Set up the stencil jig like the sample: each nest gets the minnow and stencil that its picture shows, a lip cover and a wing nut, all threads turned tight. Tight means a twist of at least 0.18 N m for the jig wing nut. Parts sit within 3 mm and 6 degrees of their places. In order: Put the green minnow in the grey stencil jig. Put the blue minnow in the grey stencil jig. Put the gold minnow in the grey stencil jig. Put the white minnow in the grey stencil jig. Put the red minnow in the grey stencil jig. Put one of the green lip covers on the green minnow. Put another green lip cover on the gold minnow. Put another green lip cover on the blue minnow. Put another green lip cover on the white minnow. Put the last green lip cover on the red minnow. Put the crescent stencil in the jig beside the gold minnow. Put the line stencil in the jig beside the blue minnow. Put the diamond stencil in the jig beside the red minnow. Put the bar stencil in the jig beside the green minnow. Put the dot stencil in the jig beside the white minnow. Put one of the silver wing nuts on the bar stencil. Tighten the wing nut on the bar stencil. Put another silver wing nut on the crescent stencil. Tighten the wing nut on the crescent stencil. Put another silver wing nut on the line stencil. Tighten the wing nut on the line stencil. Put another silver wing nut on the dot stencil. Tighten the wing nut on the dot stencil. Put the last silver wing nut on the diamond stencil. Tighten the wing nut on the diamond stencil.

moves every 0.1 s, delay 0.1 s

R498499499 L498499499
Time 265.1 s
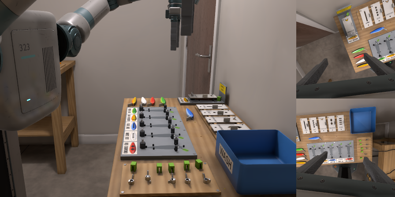C516 R523505423500600500482500402128e485452348 L528527552500600500482500402128e448472579

B499504503
B495514511
B490527522
B486539532
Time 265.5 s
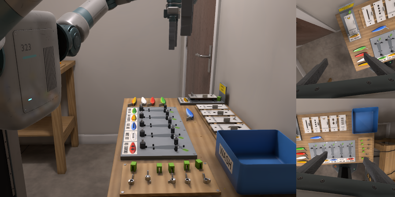C516 R523505428500600501484501401128e486452352 L524527558500600501484501401128e445472583

B483548538
B482551541
L499499500 B482550541
B483545538
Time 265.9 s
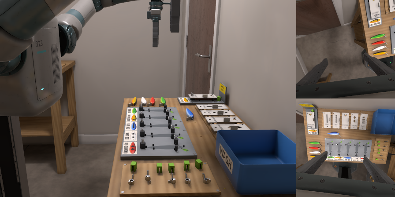C516 R517505469500600500496500400128e490452384 L504528597500600500496500400128e424472608

B486537530
B491525521
B496512511
hold
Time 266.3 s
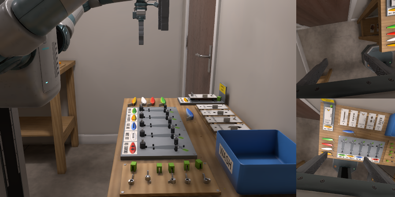C516 R510505494500600499504499400128e490452409 L486528620500600499504499400128e404471628

hold
hold
hold
hold
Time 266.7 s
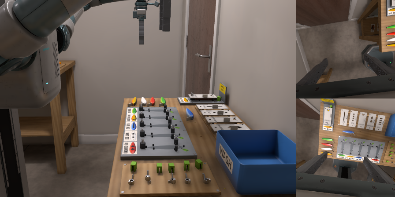C516 R512505492500600500504500400128e491452410 L487527619500600500504500400128e403471628

hold
hold
hold
hold
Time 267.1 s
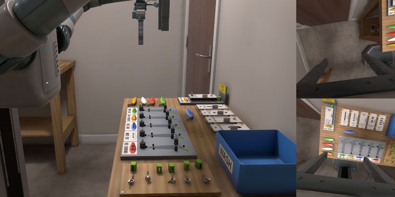C516 R511505493500600500504500400128e490452411 L487527620500600500504500400128e403472628

hold
hold
R498501491500503500500
R497503480500506500500
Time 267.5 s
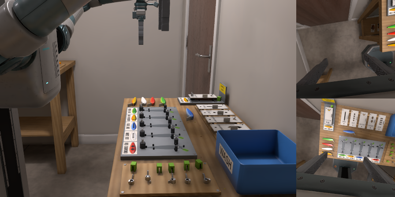C516 R511505493500600500504500400128e490452411 L487527620500600500504500400128e403472628

R496506463500511500500
R495509448500515500500
R493511437500519500500e492500441
R493513432500521500500e488501436
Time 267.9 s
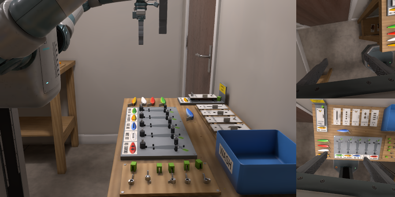C516 R510507481500600500491500400128e490452401 L487527620500600500504500400128e403472628

R492514430500522500500e484503435
R492514429500523500500e482507435
R492514428500523500500e480509436
R492514428500523500500e477511438
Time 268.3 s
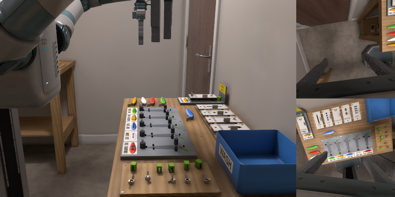C516 R508512458501600500466501406128e485453379 L487527620500600500504500400128e403472628

R492514428500522501500e475513440
R492514429499522501500e473515442
R492513429499522501500e471517444
R492514429499523500500e468520445
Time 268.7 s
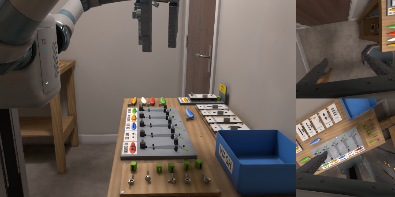C516 R506517434500600500443500418128e477457357 L487527620500600500504500400128e403472628

R492514429500523500500e466522447
R492514428500522500500e463524448
R492514428500522500500
R492514428499522500500
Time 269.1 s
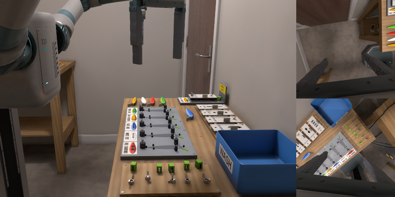C516 R504522411500600501424501435128e465464339 L487527620500600500504500400128e403472628

R493514429499523500500
R492514429499523501500e461531462
R492515429499523501500e461532465
R492514429499522500500e460532468
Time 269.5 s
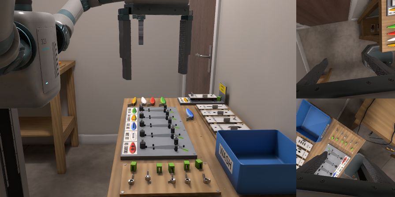C516 R502527388500600501410500457128e452474324 L487527619500600500504500400128e403472629

R492514431499521500500e463533472
R493513435499520500500e465531476
R495511447499517500500
R496508461499512500500
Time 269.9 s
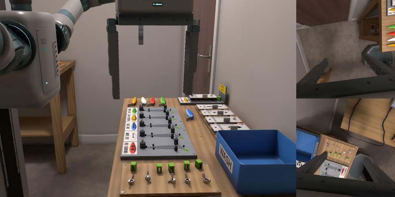C516 R500531365500600501402500480128e439485313 L487527619500600500504500400128e403472628

R497504478499507500500
R498501490
hold
hold
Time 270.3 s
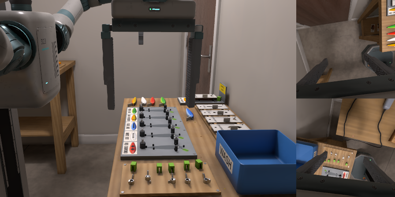C516 R500533358500600500401500489128e434490310 L487527619500600500504500400128e403472628

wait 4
R498498499
hold
hold
hold
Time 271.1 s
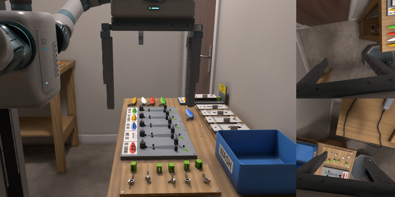C516 R500533358500600500401500489128e434490310 L487527619500600500504500400128e403472628

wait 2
L497501501
L496504502499500500500
L494507503498501500500
L492511504497501500500
L490514504497501500500e493515506
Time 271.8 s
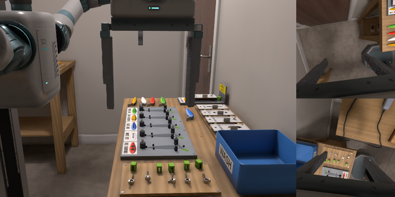C516 R500533357500600500401500489128e434490310 L486528620500600499504499400128e402473629

L489517504496502500500e492518507
L489520503496502500500e492523508
L489524502495503500500e492528509
L490528500494504500500e493532509
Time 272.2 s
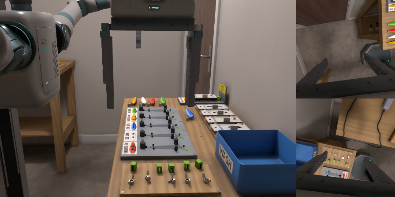C516 R500533357500600500401500489128e434490310 L483534621500600495502495400128e399480632

L491531497493506500500
L493533493493507500500
R499499500 L495536489493508500500
L498537484492509500500e505545507
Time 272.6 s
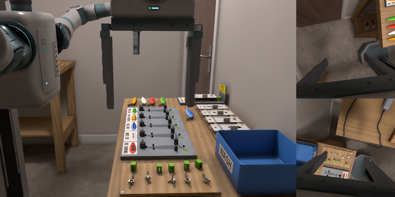C516 R500533358500600500401500489128e434490310 L480544621500599487496487401128e397492635

L502538478492511499500e511548506
L506538472492513499500
L510537467493515499500e522553503
L514534461493517498500e529554499
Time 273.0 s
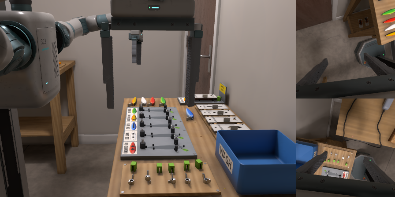C516 R500533358500600500401500489128e434490310 L481557615498598479484479404128e399507637

L518531456493518498500e534552496
L521527451494520497500e539547493
L524523447495521497500e545541490
L525518444496523496500e549536487
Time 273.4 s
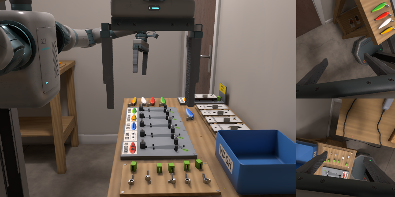C516 R500533358500600500401500489128e434490310 L487568601495596472465472411128e409523636

L526513442497524496500e553530484
L526509440498524495500e554524482
L526504440499524494500e556518479
L525500440501525494500e557512477
